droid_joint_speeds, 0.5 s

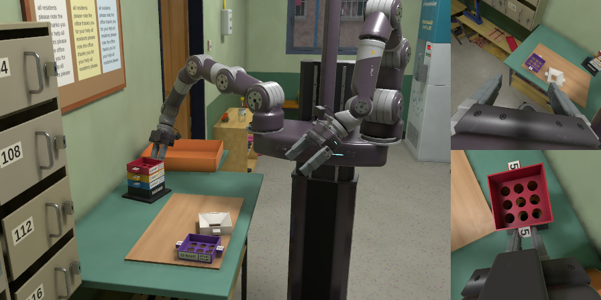R joints 112 73 -9 78 -143 -51 46, -19 -672 920, 48 -7 -87, -10 -100 2, 24. L joints -17 -11 42 131 -57 -36 -153, 335 -14 1110, 39 -64 -66, -82 -57 8, 94. Torso joints 806. Base. Camera 1483 212 1515, -89 -34 -30, -36 93 0

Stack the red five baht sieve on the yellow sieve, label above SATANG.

[-0.03, 0.02, -0.01, -0.04, -0.07, -0.01, 0.09, 1.00, 0.00, 0.00, 0.00, 0.00, 0.00, 0.00, 0.00, 0.00, 0.000, 0.000, 0.000, 0.000]
